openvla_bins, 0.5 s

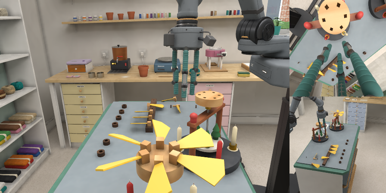R 128 -17 709, 0 98 22, -17 22 -96, 44. Base. Camera 1256, -4 -94 -33

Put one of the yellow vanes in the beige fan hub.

80 162 195 140 176 148 54 128 128 128
